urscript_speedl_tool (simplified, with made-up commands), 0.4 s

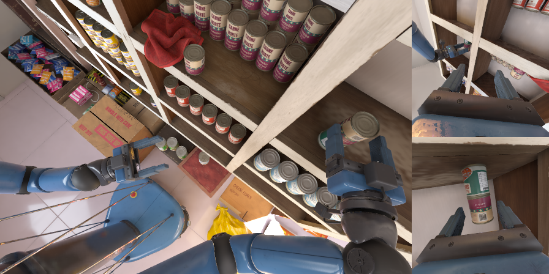R 301 357 110, 29 26 92, -95 1 30, 74. L -116 499 110, 94 -23 27, -27 3 96, 68. Camera 1698, 1 95 30, 100 -1 0

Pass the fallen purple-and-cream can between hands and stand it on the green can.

right: speedl(in_tool([0.069, 0.003, -0.180, 0.00, 0.00, 0.00]), a=5)
right: rq_move(54)
left: speedl(in_tool([0.000, 0.000, 0.000, 0.00, 0.00, 0.00]), a=5)
left: rq_move(70)
